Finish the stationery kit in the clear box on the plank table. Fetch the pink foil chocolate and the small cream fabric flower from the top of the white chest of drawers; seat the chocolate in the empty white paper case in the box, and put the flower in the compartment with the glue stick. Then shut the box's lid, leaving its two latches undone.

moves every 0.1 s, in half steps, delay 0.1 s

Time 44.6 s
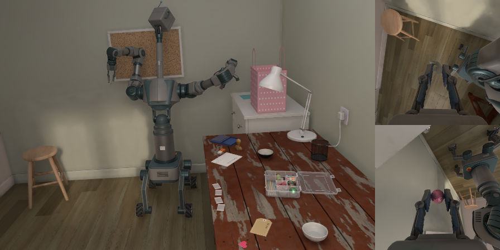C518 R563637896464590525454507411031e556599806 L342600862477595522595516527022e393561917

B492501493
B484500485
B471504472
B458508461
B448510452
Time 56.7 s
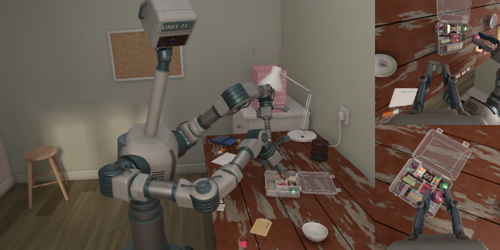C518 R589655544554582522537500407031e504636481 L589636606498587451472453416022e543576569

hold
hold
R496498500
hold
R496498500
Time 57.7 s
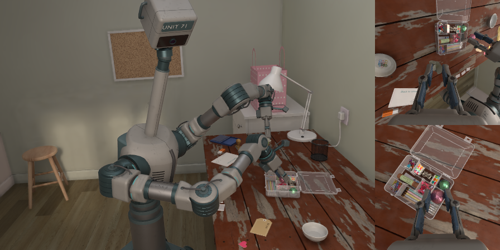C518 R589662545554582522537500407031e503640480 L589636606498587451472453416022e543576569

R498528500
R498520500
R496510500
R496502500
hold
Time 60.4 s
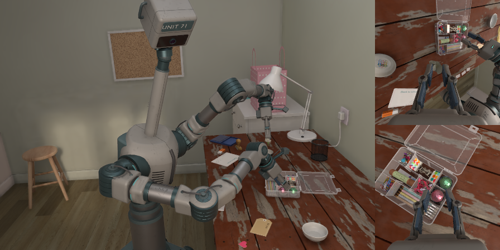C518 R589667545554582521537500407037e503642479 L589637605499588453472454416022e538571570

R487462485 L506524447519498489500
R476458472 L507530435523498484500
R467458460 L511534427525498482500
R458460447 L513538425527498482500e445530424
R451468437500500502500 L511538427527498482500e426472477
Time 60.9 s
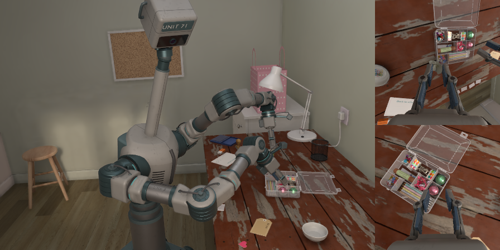C518 R584657537555581521537499407037e499639470 L592646588512595472469476408022e527580548

R451474437 L509532433525498484500e427436519
R456474443 L508524439523498484500e446446528
R465480454500500502500 L508518449517498487500e467468518
R474486466 L507514461513500489500e485486509
R483492481 L504506478508500493500e496496502
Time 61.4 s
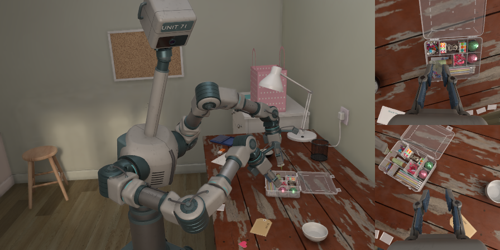C518 R573651522554581521537500407037e492638457 L595655572525596492469500405022e512568552

R491496493
hold
hold
hold
hold
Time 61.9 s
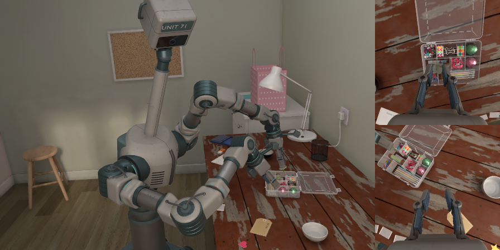C518 R572651520554582521537500407037e491638457 L596656570527596494469503405022e512568552

hold
R498496502 L496498502
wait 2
L498496500
hold
L498504500
L496514502
L494524502
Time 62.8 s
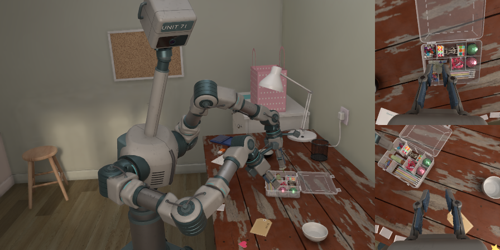C518 R572651521554582521537500407037e491638457 L596657571527596494469503405022e513568552

L494530502
L496530502
L498524500
L498516500
L496512500500500500506
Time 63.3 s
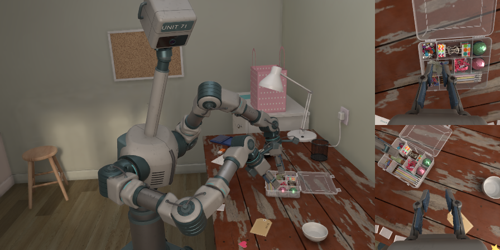C518 R572651521554582521537500407037e491638457 L595665571527596494469503405022e516570552

L496506500
L498502500500500498517
hold
L498498500500502500512
Le508502501
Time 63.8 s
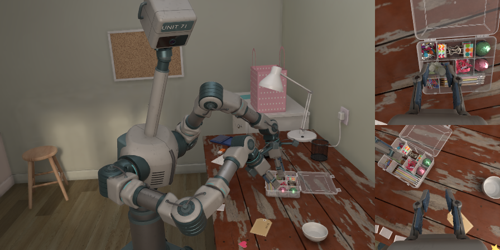C518 R572651521554582521537500407037e491638457 L595667571527596494469503405041e517570552

L498496500
L498488500
L498482500
L500472504
L505464508498500500490
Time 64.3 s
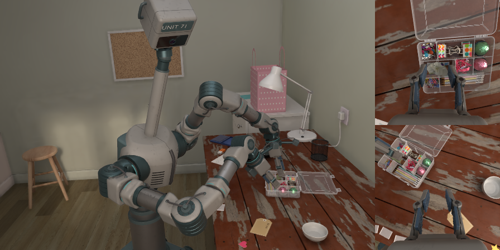C518 R572651521554582521537500407037e491638457 L596664571527596494468503405048e516569553

L513462511494500504490
L523468512489500509490
L535482518481500511490e562510532
L545496519473500516500e582526530
L551506516469500518497e595538533
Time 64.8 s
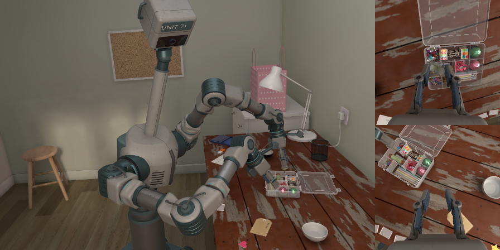C518 R571651521554582521537500407037e491638457 L602658575520596483469489406029e527570560

L553508516469500518500e597546539
L553508518469500518500e597556543
L553508518467500516500e594564548
L551508518467500516500e587562562
L551508518467500518500
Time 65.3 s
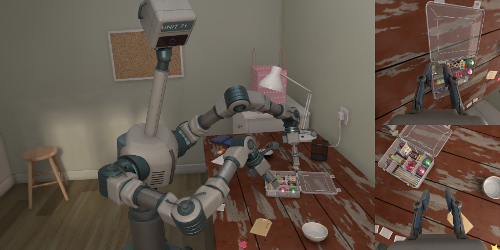C518 R572651521554582521537500407037e491638457 L619661580501588452474454415027e551583573

L553508516467500518500
L553508516467500518500
L547510513469500516500
L541512507473500514500
L528516496481498509500
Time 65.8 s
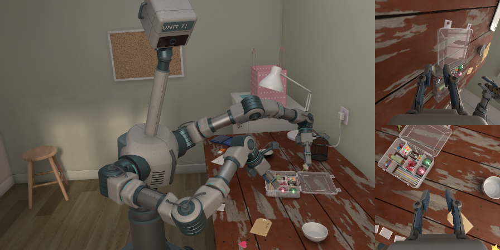C518 R572651521554582521537500407037e491638456 L633665584485570430484428432027e568602597

L515520487486498505500e521566521
L505520480492498503500e516552501
L496520478496500500500
L493512484
hold
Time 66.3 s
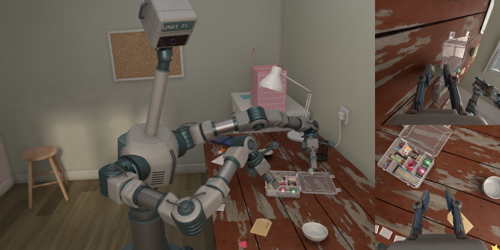C518 R572651521554582521537500407037e491638456 L635671580483564425486423437027e571611598

hold
hold
hold
hold
hold
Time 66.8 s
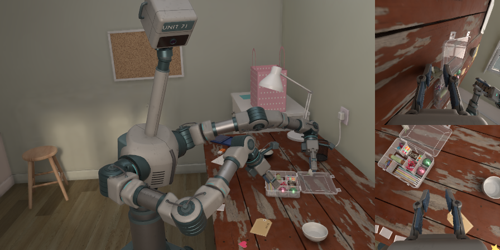C518 R572651521554582521537500407037e491638456 L635671580484564425486423437027e571611598

L496494498
hold
hold
L496496498
hold
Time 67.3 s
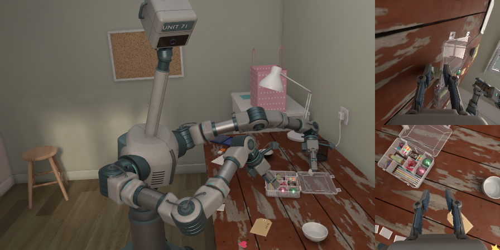C518 R572651521554582521537500407037e491638456 L635671580484564425486423437027e571611598

L496494502
L496494506
L499488510
L499484514
L497474516
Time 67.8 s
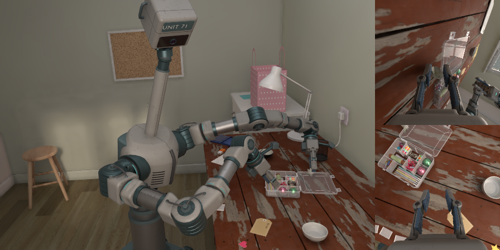C518 R572651521554582521537500407037e491638456 L636670581484564425486423437027e571611599

L497464514
L489460509506500498500
L478464500512500493500
L465470490517500489500
L455476485523498486500
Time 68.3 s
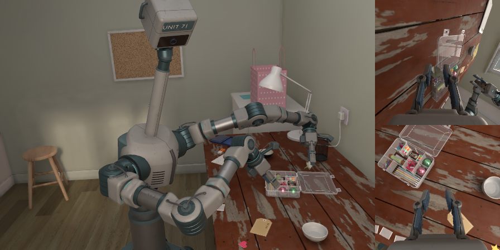C518 R572651521554582521537500407037e491638456 L632661583487570430483429432027e567600594

L447482482529500484500
L440486478533500482500
L438488478533500480500
L440488480535500482500
R498496500 L440488480535500482500
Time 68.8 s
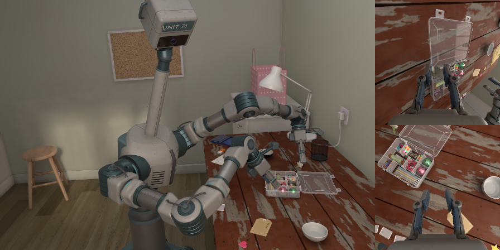C518 R572651521553582521537500407037e491638456 L619658579501587450474452416027e549584568

L440488478533500482500e422486411
L440488480533500482500e418494416
L441486482533500482500e414504418
L445488482531500484500e412478452
L449490482529500486500e414438504
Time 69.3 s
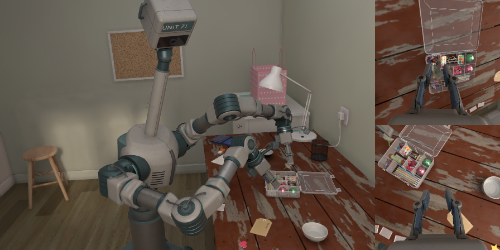C518 R572651521553582521537500407037e491638457 L603656574518596478470484406027e524579547

L457488485523500488500e430432529
L467490490517500491500e452454525
L483494493510500495500e479478514
L494496496504500498500e498496504
hold
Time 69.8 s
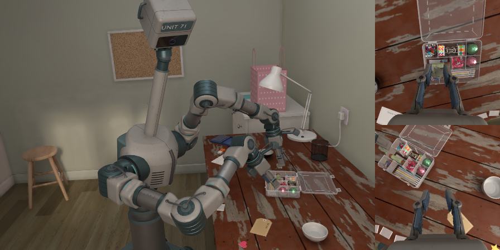C518 R572651521554582521537500407037e491638457 L595654571527596494470503405027e512567553

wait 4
L498498500
hold
hold
L498498500496504494500
L498498498493508488500
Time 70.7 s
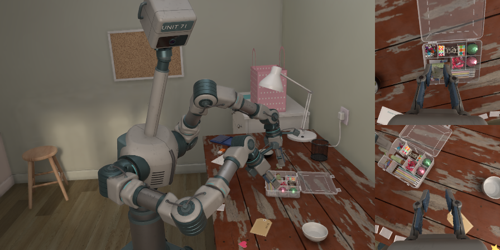C518 R572651521554582521537500407037e491638457 L595655571527596494469503405027e512566554

L498498498489512481500e498478528
L498498498484516475500e497486518
L496498498484518471500e500498504
L498500498484518469500e506502500
L498498498482518469500e514500505
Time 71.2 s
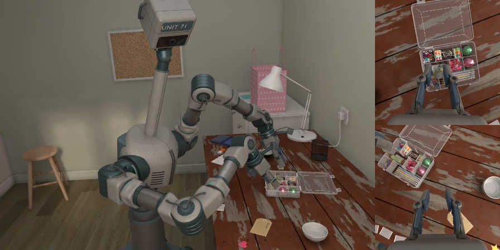C518 R572651521554582521537500407037e491638457 L595656571544587478457499410027e510563558

L496500498482518471500e524510496
L498498498484518471500e531520486
L498500498484516471500
L498506498486514475500
L498514500491510481500
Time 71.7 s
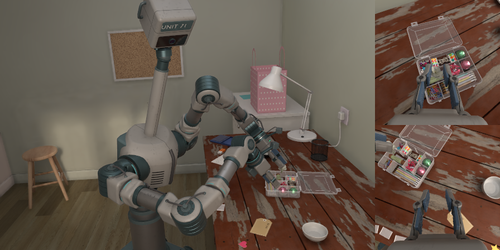C518 R572651521554582521537500407037e491638457 L595657570561566456442499419027e517566558

L498524500495506488500
L498530500
L498526500
L498520500
L496514500
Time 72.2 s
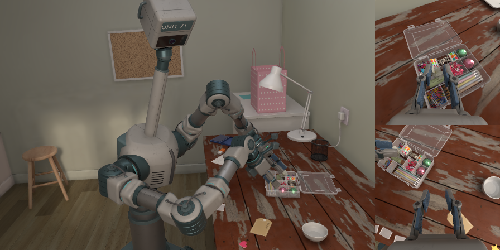C518 R572651521554582521537500407037e491638457 L595664570563562452439500421027e526571557

L496510498500500500513
hold
L498504498
hold
L498496500500500500530
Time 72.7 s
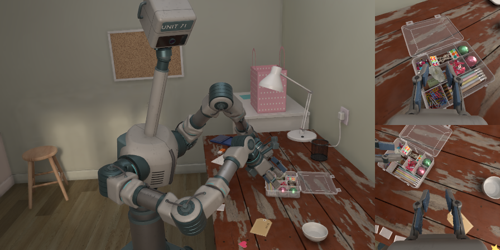C518 R572651521553582521537500407037e491638457 L595667570562562452439500421040e527572557

hold
hold
L498498500
hold
hold
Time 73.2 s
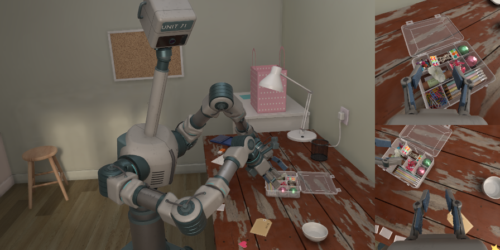C518 R572651521554582521537500407037e491638457 L595667570562562452439500421070e528572557

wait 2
L498494498
L498490498
L496486500
L498480500498500502500
L500476502496500506500
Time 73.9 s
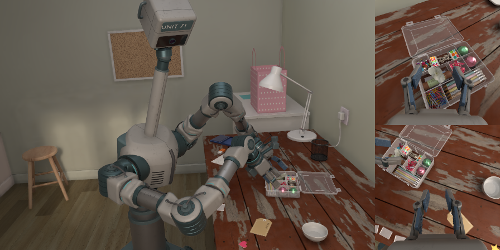C518 R572651521554582521537500407037e491638457 L595665570562562452439500420070e526571557

L504470504495500512500e491486513
L506464506495500516500e488492503
L506462504493500519500e494500494
L506464504493500519500e499504492
L504472504495500516500e506508494
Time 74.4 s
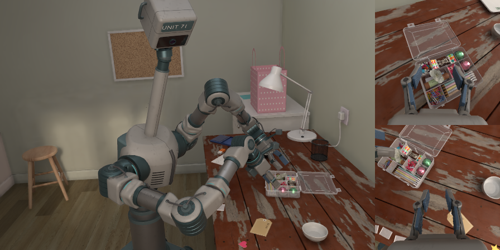C518 R572651521554582521537500407037e491638457 L597657571554567449440487421070e523568558

L502480504497500512500e508508495
L500488502498500506500e508508495
hold
hold
L510500503497500508460
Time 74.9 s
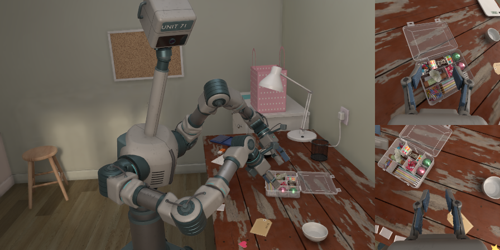C518 R572651521554582521537500407037e491638457 L598654572548570447442481421070e523569558

L523502508493500517460e543520509
L537508513492500525460e563536512
L547512515488500531469e574538525
L551512516486500535500e582548530
L549510519488500535500e580554530
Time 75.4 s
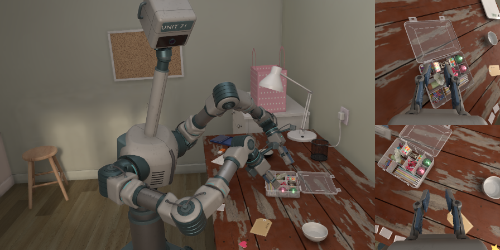C518 R572651521554582521537500407037e491638457 L609657575530575441449460424028e539576564

L549510517488500535500
L549510517486500535500
L549510517486500535500
L551510516488500533500
L551510516488500533500
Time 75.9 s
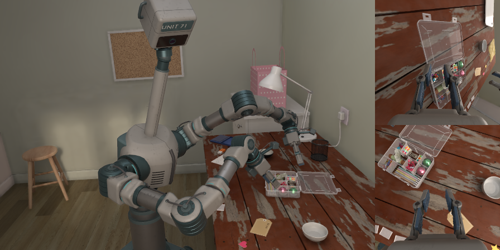C518 R572651521554582521537500407037e491638457 L623661580503573432466437430028e558589579

L549510515486498533500
L545512513488498531500
L539514507490500527500
L522522496493500517500
L507528485494498506500
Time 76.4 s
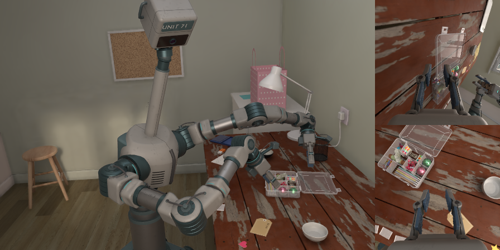C518 R572651521554582521537500407037e491638456 L635666583484566426485425436028e570609597

L496524472
L492516469
L490506467
L490498467500502496500
L490488475497508490500
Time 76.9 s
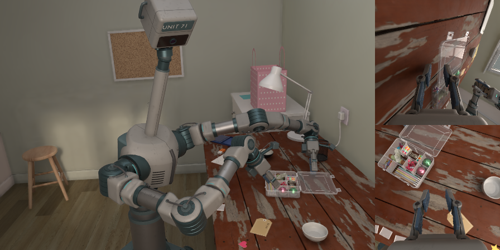C518 R572651521554582521537500407037e491638456 L634671575484564425485423438028e570610592

L493482486497514482500
L494476494496520476500
L494472500494524472500
L492470503494524472500
L492470505494524472500
